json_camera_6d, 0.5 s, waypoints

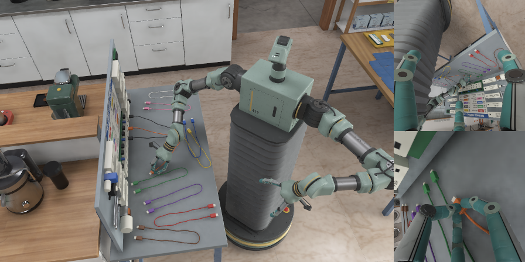R -237 217 1802, -53 82 24, 57 13 81, 6, tips 0 -4 140, 14 3 144, -14 2 144. L 329 270 1363, -38 32 87, -22 88 -42, 142, tips 0 82 147, 71 -41 147, -71 -41 147. Base. Camera 1491, -4 -67 -74
{"right": {"position": [-0.237, 0.217, 1.802], "rotation": [-0.628, -0.565, 0.535, 0.574, 0.129, 0.809], "gripper": 0.006, "thumb": [0.000, -0.004, 0.140], "index": [0.014, 0.003, 0.144], "middle": [-0.014, 0.002, 0.144]}, "left": {"position": [0.329, 0.270, 1.363], "rotation": [0.902, 0.345, 0.261, -0.216, 0.881, -0.420], "gripper": 0.142, "thumb": [0.000, 0.082, 0.147], "index": [0.071, -0.041, 0.147], "middle": [-0.071, -0.041, 0.147]}, "base": [0.000, 0.000, 0.000]}

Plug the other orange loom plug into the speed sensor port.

{"right": {"position": [-0.256, 0.115, 1.773], "rotation": [-0.601, -0.541, 0.589, 0.707, -0.014, 0.708], "gripper": 0.015, "thumb": [0.000, 0.006, 0.133], "index": [-0.018, -0.009, 0.120], "middle": [0.019, -0.009, 0.119]}, "left": {"position": [0.328, 0.270, 1.363], "rotation": [0.903, 0.345, 0.258, -0.217, 0.881, -0.420], "gripper": 0.142, "thumb": [0.000, 0.082, 0.147], "index": [0.071, -0.041, 0.147], "middle": [-0.071, -0.041, 0.147]}, "base": [0.000, 0.000, 0.000]}
